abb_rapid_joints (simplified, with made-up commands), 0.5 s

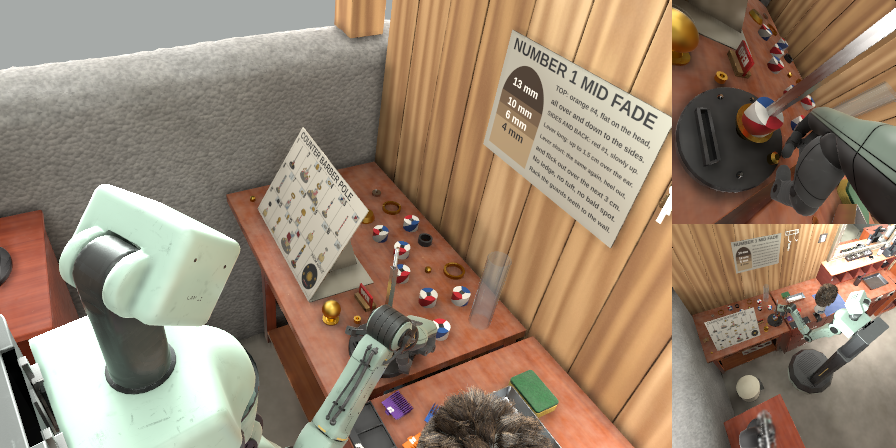R joints -13 17 118 -3 -96 -17, 615 124 783, 9 -19 -98, 90 43 0, 6, tips 21 37 128, 25 70 131, 8 54 76, -14 51 67. Torso joints 464. Base. Camera -22 -377 1836, 47 61 -64, 81 -58 5
MoveAbsJ [-13.5,16.6,118.0,-2.5,-95.8,-17.0], v10, fine, tool0;
g_MoveTo 6.2;
Set_thumb [21.2,36.5,127.7];
Set_index [24.7,69.8,130.5];
Set_middle [8.2,53.9,75.7];
Set_ring [-14.1,51.4,67.3];
Set_torso [464.0];
Set_base [0.0,0.0,0.0];

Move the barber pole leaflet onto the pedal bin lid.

MoveAbsJ [-8.4,18.5,117.0,0.7,-96.8,-20.6], v100, fine, tool0;
g_MoveTo 15.5;
Set_thumb [21.8,31.9,128.6];
Set_index [23.7,79.9,130.5];
Set_middle [8.2,52.7,89.1];
Set_ring [-13.0,48.1,78.6];
Set_base [-0.1,0.0,0.0];
